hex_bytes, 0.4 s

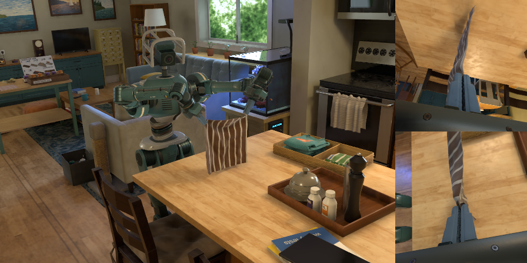R 1 555 1699, 49 79 37, 60 0 -80, 2. L 214 563 1850, -48 81 -35, 59 0 -81, 2. Base. Camera 843, -2 33 94, 100 5 0

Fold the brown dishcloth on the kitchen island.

7607DE8C27CE8077E8F438907D98C07CA7FD82EFFF800800800
